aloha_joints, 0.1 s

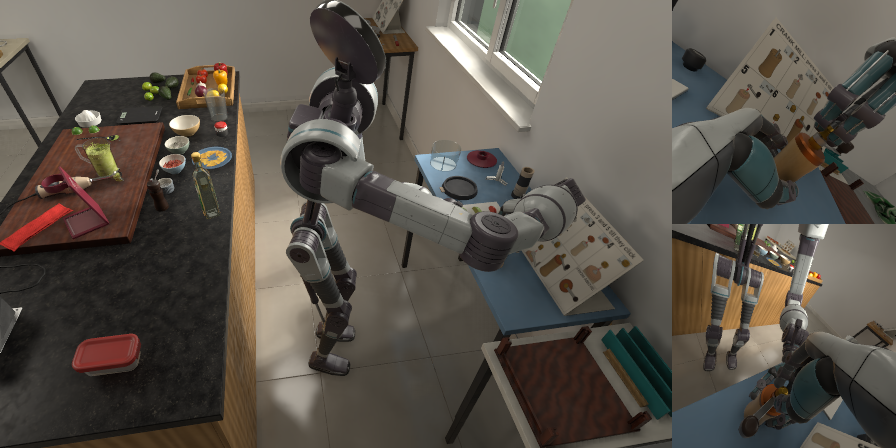R joints 95 24 -97 78 124 -83 -94, 646 -3 1018, 0 -3 -100, -79 61 -1, 9, tips 21 40 153, 34 70 154, 8 69 153. L joints 11 19 -24 108 16 -22 83, 646 2 912, 40 -88 -26, -91 -42 1, 44, tips 22 -24 153, 34 -88 155, 9 -89 154. Torso joints 553. Base. Camera 217 -1126 2036, -12 71 -69, 99 17 0
[0.193, 0.323, -0.415, 1.877, 0.276, -0.385, 1.445, 0.37, 0.022, -0.024, 0.153, 0.034, -0.088, 0.155, 0.009, -0.089, 0.154, 1.661, 0.427, -1.692, 1.353, 2.159, -1.442, -1.644, 0.08, 0.021, 0.040, 0.153, 0.034, 0.070, 0.154, 0.008, 0.069, 0.153, 0.553, 0.000, 0.000, 0.000]

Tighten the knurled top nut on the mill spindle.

[0.191, 0.321, -0.415, 1.874, 0.275, -0.383, 1.444, 0.25, 0.025, -0.060, 0.143, 0.032, -0.070, 0.150, 0.008, -0.072, 0.149, 1.658, 0.554, -1.701, 1.511, 2.116, -1.114, -1.229, 0.00, 0.023, 0.056, 0.148, 0.032, 0.063, 0.152, 0.008, 0.063, 0.150, 0.554, 0.000, 0.000, 0.000]
